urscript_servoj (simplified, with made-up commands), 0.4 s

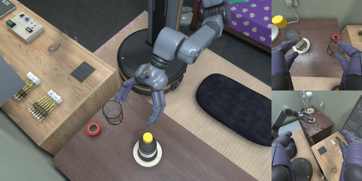R joints 47 35 -15 112 -97 89 -99, 580 -41 449, 35 73 -58, 87 -49 -9, 151, tips 22 -87 176, 22 87 176, -22 87 176, -22 -87 176. L joints 5 35 19 106 -142 73 -97, 700 447 161, 71 4 -70, 0 -100 -5, 125, tips 22 73 176, 22 -72 176, -22 -73 176, -22 72 176. Torso joints 685. Camera 938 685 916, -34 -34 -88, -64 77 -4
right: servoj([0.8252, 0.6148, -0.2601, 1.9461, -1.6993, 1.5459, -1.7344])
right: rq_move(0)
right: set_thumb([0.022, -0.087, 0.176])
right: set_index([0.022, 0.087, 0.176])
right: set_middle([-0.022, 0.087, 0.176])
right: set_ring([-0.022, -0.087, 0.176])
left: servoj([0.0830, 0.6024, 0.3279, 1.8434, -2.4772, 1.2676, -1.6980])
left: rq_move(44)
left: set_thumb([0.022, 0.073, 0.176])
left: set_index([0.022, -0.072, 0.176])
left: set_middle([-0.022, -0.073, 0.176])
left: set_ring([-0.022, 0.072, 0.176])
set_torso([0.685])

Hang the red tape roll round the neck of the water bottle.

right: servoj([0.8263, 0.6142, -0.2602, 1.9436, -1.6983, 1.5465, -1.7357])
left: servoj([0.4054, 0.5836, 0.0549, 1.6127, -2.4736, 1.4361, -1.7765])
left: rq_move(43)
left: set_middle([-0.022, -0.072, 0.177])
